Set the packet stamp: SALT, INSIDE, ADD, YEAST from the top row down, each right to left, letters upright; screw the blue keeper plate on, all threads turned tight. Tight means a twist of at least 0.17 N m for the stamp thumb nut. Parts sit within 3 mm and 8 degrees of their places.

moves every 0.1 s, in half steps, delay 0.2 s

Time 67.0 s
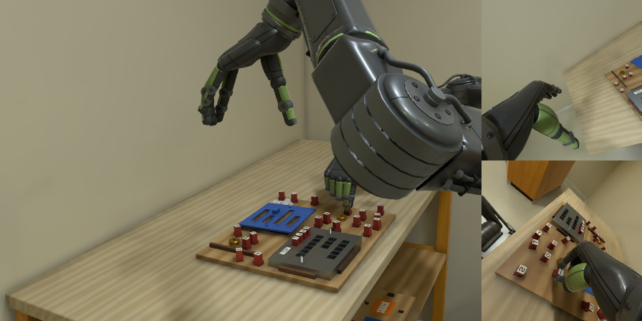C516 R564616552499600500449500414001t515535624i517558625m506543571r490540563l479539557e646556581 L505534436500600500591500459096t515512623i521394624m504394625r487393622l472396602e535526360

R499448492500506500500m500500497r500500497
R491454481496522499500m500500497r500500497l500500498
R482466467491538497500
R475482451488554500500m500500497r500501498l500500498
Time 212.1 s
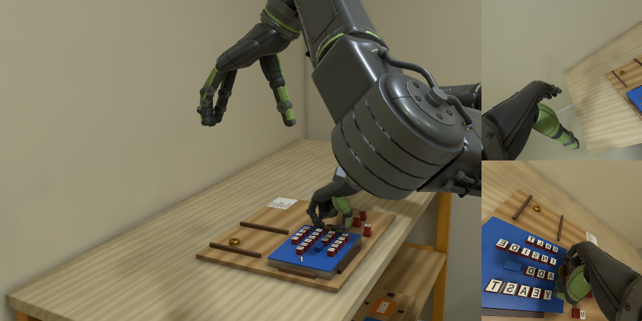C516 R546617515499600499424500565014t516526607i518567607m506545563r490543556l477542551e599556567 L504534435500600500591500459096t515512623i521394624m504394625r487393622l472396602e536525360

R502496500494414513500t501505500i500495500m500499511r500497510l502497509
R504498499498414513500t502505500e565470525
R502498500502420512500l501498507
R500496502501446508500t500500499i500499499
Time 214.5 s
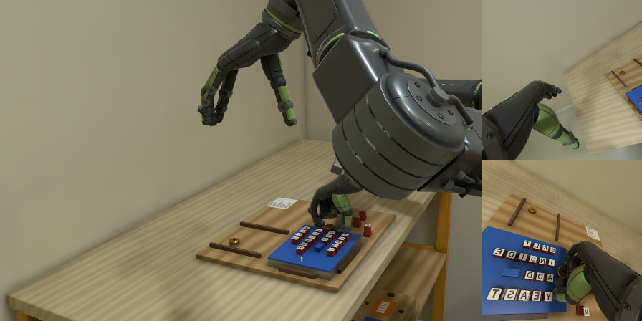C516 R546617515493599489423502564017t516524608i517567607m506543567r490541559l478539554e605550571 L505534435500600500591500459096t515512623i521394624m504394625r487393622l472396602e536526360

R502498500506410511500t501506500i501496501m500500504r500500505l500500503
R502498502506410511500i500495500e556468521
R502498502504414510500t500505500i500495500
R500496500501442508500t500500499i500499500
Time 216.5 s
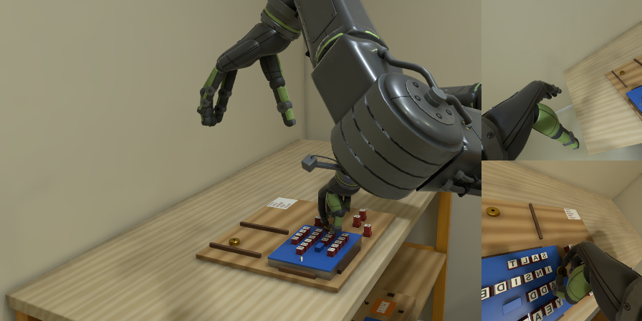C516 R546616515493599490479509597010t517528608i518563608m506544564r490541557l479541552e591556560 L504534436500600500591500459096t515512623i521394624m504394625r487393622l472396602e536525360

Rt500504498i500497499r501500500e493484495
R502500498501468504500t500499500i500501500m500500501e510470512
R502500498504430510500t500496500i500503500r500499500
R502500500506412509500t500494501i500504500
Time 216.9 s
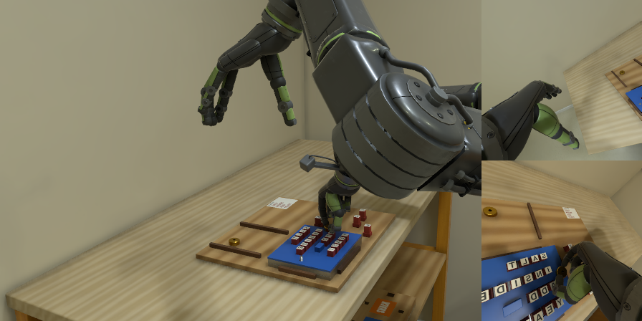C516 R546616515494599490478509597010t517529608i518563608m506544563r490542556l478542551e591552561 L505534435500600500591500459096t515512623i521394624m504394625r487393622l472396602e536526360

R502500502506408509500t499496500
R502498502506410511500i499503500m500499501r500500502l500499501
R502498502506410511500t500501499m500499505r500500504l500498504
R502498502506410511500m500500506r500501505l500499503e580480541
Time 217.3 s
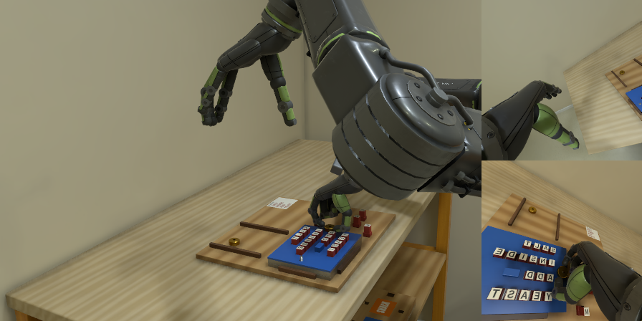C516 R545617515494599490423502564017t517524608i518567608m506544564r490541556l478542551e604549571 L505534435500600500591500459096t515512623i521394624m504394625r487393622l472396602e536526360

R502498502506410511500t501506499i501495500m500500509r500500508l501498507
R502498500506410511500l501499505
R502498500504416510500r500499504e532456509
R500496502501442508500t500501500i499500500
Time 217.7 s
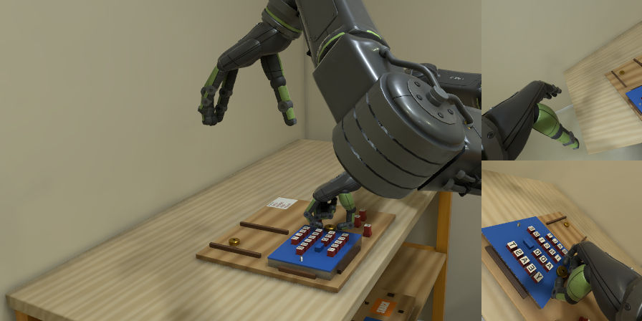C516 R546617515493599491401494509016t517525607i517568608m506544570r490541562l478540555e616546576 L505534436500600500591500459096t515512623i521394624m504394625r487393622l472396602e536525360

Rt499502498i500496498m500500499r500500499
R500500500497528496500t499506497i501491496m500500497r500500497l500500498
R500498500494570491500t499505497i501493497l501500497
R502496502492588491500t501504498i501495498m500500497r500500497e466540490
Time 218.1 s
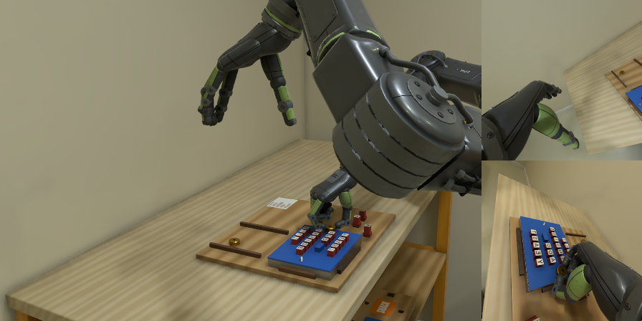C516 R546617515492599490405489470011t518528607i518564607m506543573r490540565l479539559e620542577 L505534436500600500591500459096t515512623i521394624m504394625r487393622l472396602e536525360

R502498502494592491500t501506497i501494498m500500497r500500497l501501497
R500498500494590491500t501507497i501493497m500500497
R502498500494590491500t501508496i501492497m500500497r500500497l500500498e423516463
R502498500494590489500t501510495i501491496m500500497r500500497l500500498
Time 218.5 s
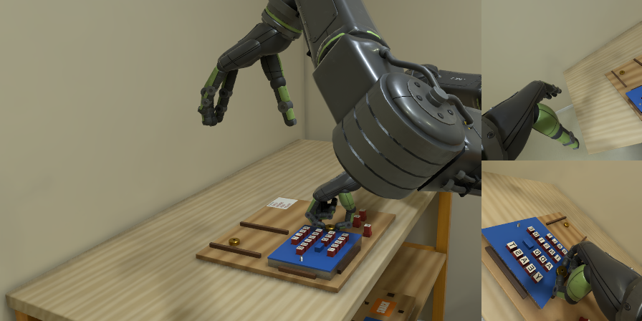C516 R546617515493599490404496526010t517528607i518564607m507543570r490540562l479539556e613548575 L505534436500600500591500459096t515512623i521394624m504394625r487393622l472396602e536526360

R502498500494590489500t501511494i502490495m500500497l500500498e426518450
R502498500494590489500m500500497r500501497l500501498
R502498500494584489500t501510495i501491497r500501499e447522454
R502498498495558493500t500504498i500497499m500500501r500500501l500500501e466508469
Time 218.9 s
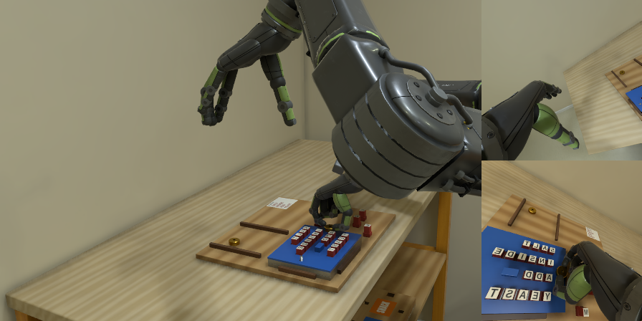C516 R546617515493599490442504581010t517528607i518563607m507544566r491540559l479540553e598552566 L505534436500600500591500459096t515512623i521394624m504394625r487393622l472396602e536526360

R502498498497522496500t500499500i500501500e483484487
R502500500500472502500t500496501i500503500e508470509
R502500500503430508500t500495501i500503500
R502498502506414509500t500497500
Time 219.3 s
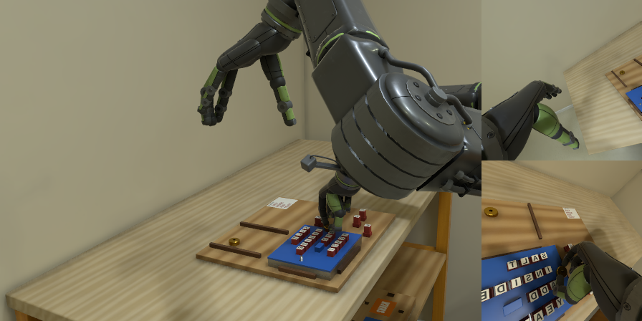C516 R546616515493599490481509598010t517529607i518564607m507543566r491540559l479540553e590553560 L505534436500600500591500459096t515512623i521394624m504394625r487393622l472396602e536525360

R502498502506410511500i500502500m500500502r500500501l500500501
R502498502506410511500m500500505r500500503l500499502
R502498502506410511500t500501499m500500506r499500504l501498503e576486542
R500498502506412511500i499501501m500500505
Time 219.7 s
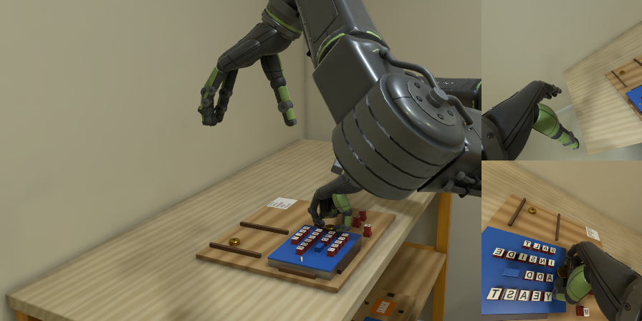C516 R546617515493599490423501563016t517525607i518567607m507543567r491540560l479540554e604549571 L505534435500600500591500459096t515512623i521394624m504394625r487393622l472396602e536526360

R502498500506410511500t501506499i500496501m500500504r500500504l500500504
R502498500506410511500r500500503e554470519
R502498502504416510500i501495500
R500496502501444508500t499498500i500499500
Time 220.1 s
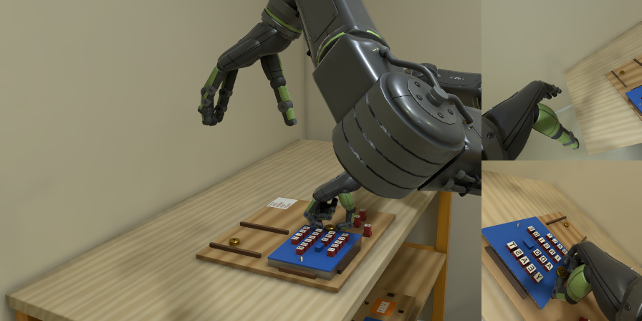C516 R546617515493599490400493500012t517527606i517566608m507543574r490540564l479538558e619544577 L505534436500600500591500459096t515512623i521394624m504394625r487393622l472396602e536526360

Rt500502498i501495497m500500499r500500499l500500499
R500500500497528496500t500508496i502491495m500500497r500500497l501500497
R502500500494570491500t501512495i502489494e483544497
R502498500494588491500m500500497r500500497l501501497
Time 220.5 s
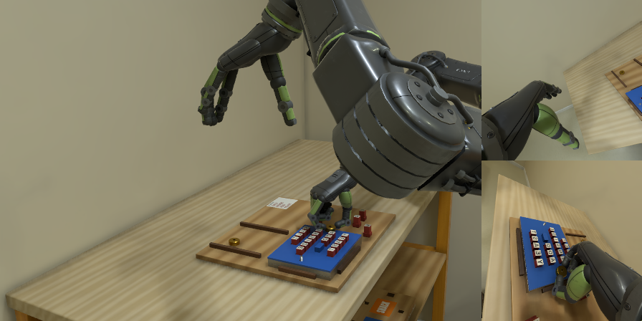C516 R546616515491599489406488467011t518528606i518564608m507543574r490540566l478539559e621539577 L505534436500600500591500459096t515512623i521394624m504394625r487393622l472396602e536526360

R502498500494592491500t502513494i502488495m500500497r500500497l501501497e439528478
R502498500492592489500m500500497
R502498500492592489500m500500497r500500497l500500498e420518457
R502498500494592489500m500500497r500501497l500500498
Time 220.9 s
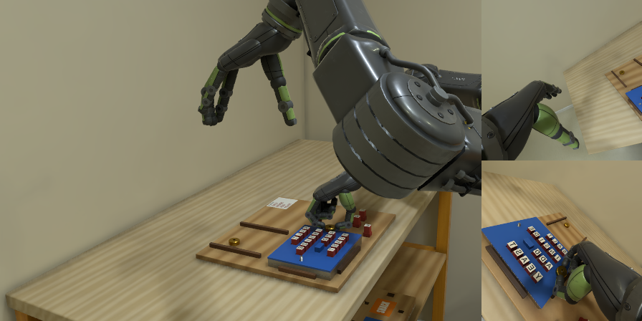C516 R546617515492599490403495525010t517529607i518564607m507543570r490540562l479540556e614547575 L505534436500600500591500459096t515512623i521394624m504394625r487393622l472396602e536526360

R502498498494592489500e424518450
R502500498494592489500i501489496m500500497r500501498l500501498
R502500498494586489500t501511495i500492497
R502500498497558492500t501504498i500497499m500500501r500499500l500500501e466516469
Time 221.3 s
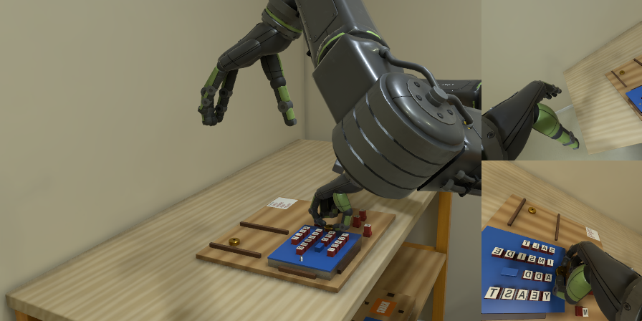C516 R546616515493599489441505581010t517528608i519563607m507543567r490541558l479540553e598551566 L505534436500600500591500459096t515512623i521394624m504394625r487393622l472396602e536526360

Rt500499500i500501500r500499501
R502500498500474502500t500496500i501503500
R502500500503432508500t500495501i500504500
R502498502506414511500t500496500e552474544
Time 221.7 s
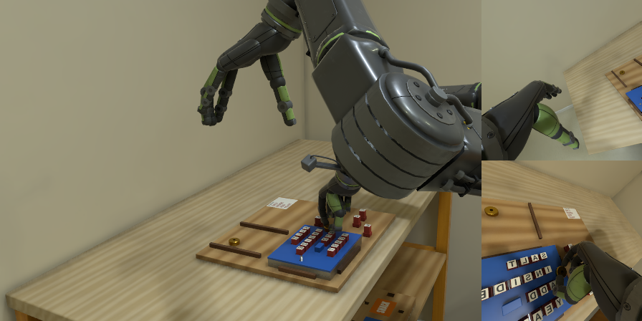C516 R546616515493599490480509598010t517528607i518563607m507543566r490540558l479540553e590555560 L505534435500600500591500459096t515512623i521394624m504394625r487393622l472396602e536525360

R502498502506412511500t500499499m500500502r500500502l500500501
R502498500506410511500i499501501m500500504l500500503
R502498502506410511500t500501499i499501501m500500505r500501504e577482544
R500498502506410511500m500500505r500501504l500500503
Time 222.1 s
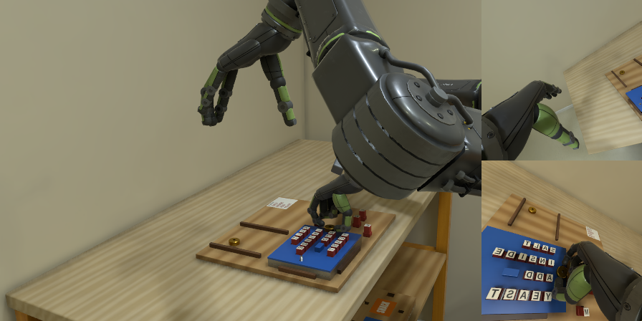C516 R546617515493599489429503570016t517524607i518567607m507543567r490540559l478540554e601550568 L505534435500600500591500459096t515512623i521394624m504394625r487393622l472396602e536525360

R502498500506410511500t500505500i500496501m500500504r500500505l501499504e573478532
R502498502506410511500t500505500i500495500
R500498502506418511500i500495500e532460509
R500496502501450508500t500503500i500500499
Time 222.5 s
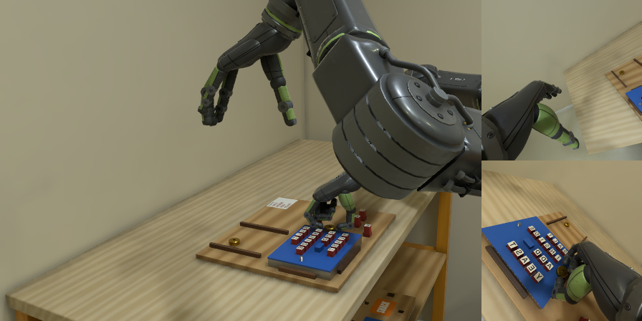C516 R546617515493599490401494509015t517525607i518567608m507543573r491541564l478540558e617546576 L505534436500600500591500459096t515512623i521394624m504394625r487393622l472396602e536526360

R500496500t500502498i501496498m500500499r499500499l500500499
R500498500500498500500t500506496i501491496m500500497r499500497l500500498
Rt500507496l501500497
R502498500t500504498i501495499m500500497r500500497
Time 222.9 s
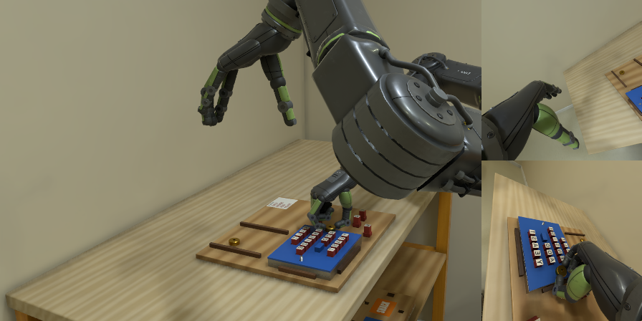C516 R546617515492599489405489469010t518528607i518565607m507543574r490540566l479539559e621541578 L505534436500600500591500459096t515512623i521394624m504394625r487393622l472396602e536526360

Rm500500497r500500497l501501497
R502498500500504500500m500500497
R502498500498512498500m500500497r500500497l500500498
R502500500497534496500m500500497r500501497l500500498
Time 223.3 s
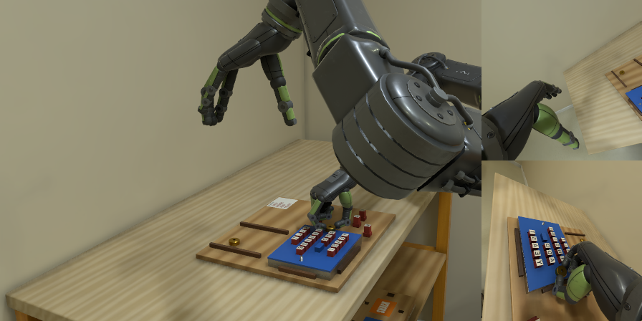C516 R546617515492599490405489470010t518528607i518564608m507543570r490540562l479539556e621541578 L505534436500600500591500459096t515512623i521394624m504394625r487393622l472396602e536526360

R502500500497556492500
R502500500494574491500t500504497i500495498m500500497r500501497l500501498e461528488
R502500500494586491500t501506496i501494497m500500497r500501498l500501498
R502500500494590491500t501507496i501493497e425522466
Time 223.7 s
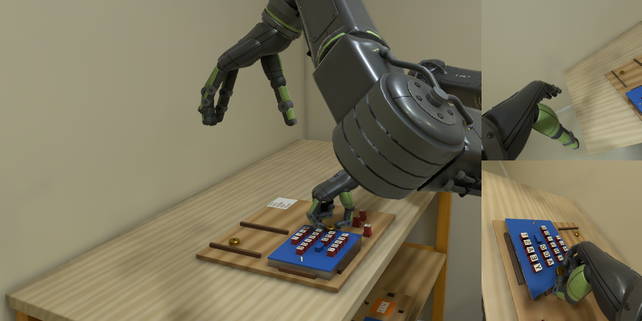C516 R546617515492599490401492493010t517529607i518564608m507543567r490541559l479540554e620545577 L505534436500600500591500459096t515512623i521394624m504394625r487393622l472396602e536526360

R502498500494590489500t501509495i502492496m500501498r500501499l500501499
R502498498494590489500t501510495i502491496r500501499l500501499e421514457
R502498498494590489500t501511494i502490496
R502498498494590489500m500501499r499501499
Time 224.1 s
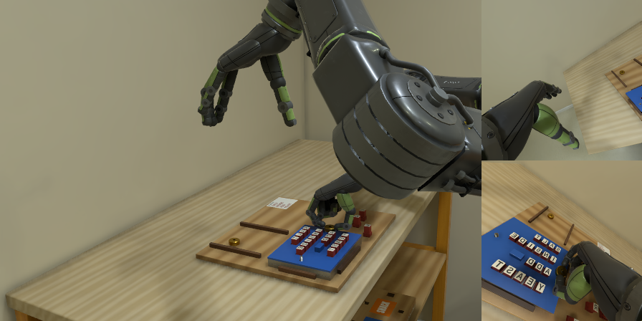C516 R546617515493599490423501564010t517529607i518563607m507544563r490542557l478541552e601551569 L505534436500600500591500459096t515512623i521394624m504394625r487393622l472396602e536525360

R502500498494584489500t501510495i500491497r500501500e448520456
R500500498495556493500t501503498i500497499m500500501r500500501
Rt500499500i500501500m500499501r500499500e483484487
R502500500500472502500t500496500i500503500e508466511
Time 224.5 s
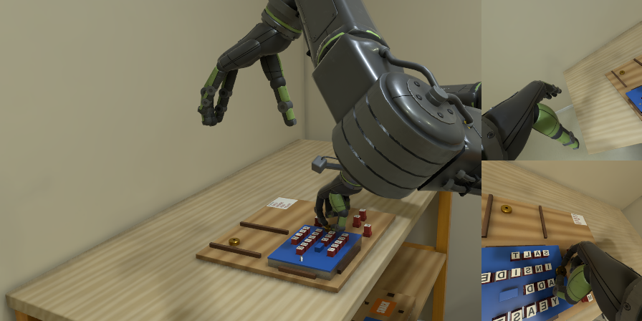C516 R546616515493599490476508597011t517529607i518563607m507545562r490543556l478542551e591555560 L505534435500600500591500459096t515512623i521394624m504394625r487393622l472396602e536526360

R500500500503430508500i500504500
R502500500506412509500i500503500
R502498502506410511500m500500502r500500502l500499501
R502496502506410511500t500500499i499501500m500499506r500498503l501497503
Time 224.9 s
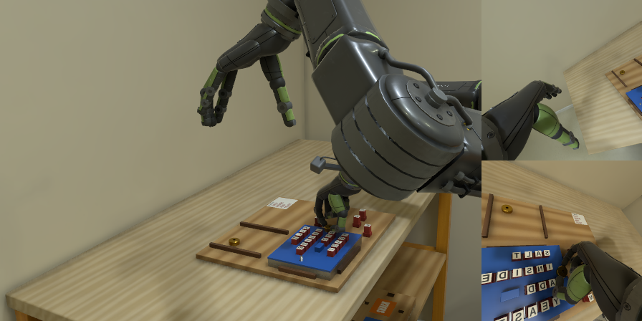C516 R546617515493599489456507590014t517526607i518566607m507544563r490542556l478542551e594551563 L504534435500600500591500459096t515512623i521394624m504394625r487393622l472396602e536526360

R502498502506410511500i499501501m500500506r500499506l501498505
R502498500506410511500m500500506r500499504e578480539
R502498500506410511500t501505500i500496501m500500506r500500507l500500506
R500498500506410511500
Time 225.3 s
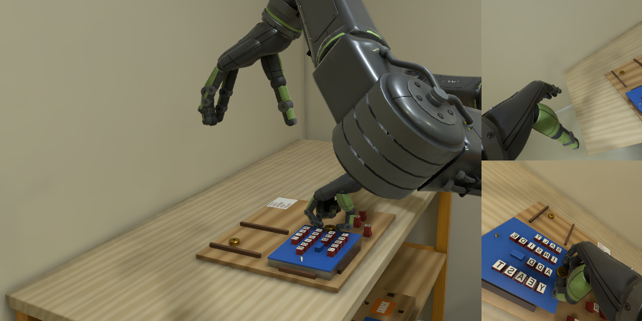C516 R546617515493599490409498542016t517525607i518568607m507543568r490540559l479539554e609548573 L505534436500600500591500459096t515512623i521394624m504394625r487393622l472396602e536526360

R502498502506414509500i500495500e532456509
R500496502501442508500t500500499i500499500
Rt500502498i501495498m500500499r500500499l501500499
R502500500497528496500t500507496i502491495m500500497r500500497l501500497
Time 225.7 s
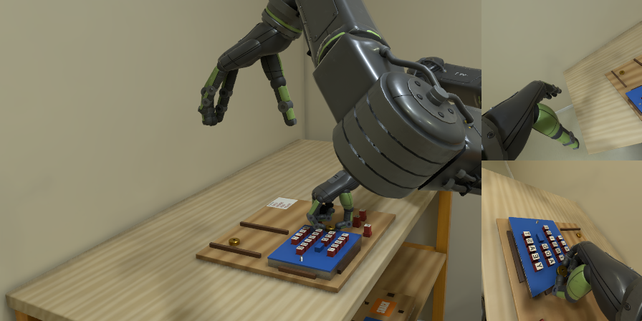C516 R546617515492599490405490471010t518529607i517565608m507543574r490540566l478539559e620539577 L505534436500600500591500459096t515512623i521394624m504394625r487393622l472396602e536525360

R502498500496570490500t500505498i501494497e486546498
R502498500494588491500m500500497r500500497
R502498500492592491500t501505498m500500497r500500497l501501497e441528478
R502498500492594491500t501507497i501493497m500500497
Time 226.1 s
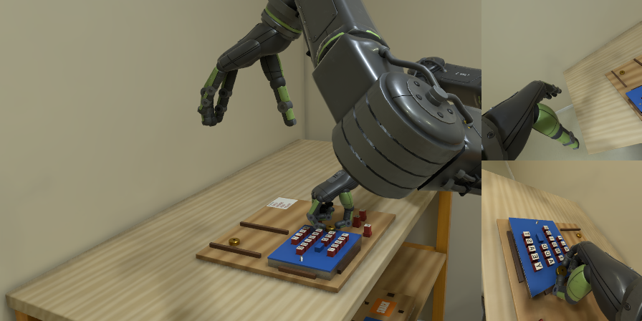C516 R546617515493599490401492491010t517529606i518564607m507543572r490540564l479539557e619544577 L505534436500600500591500459096t515512623i521394624m504394625r487393622l472396602e536526360

R502498500494592489500t501508496i502491496m500500497r500500497
R502498500494592489500t501510495m500500497r500500497l500500498e418518451
R502498500494592489500t501511494i502490495m500500497l500500498
R502498500494592489500i501490496m500500497r500501497l500500498e435522450
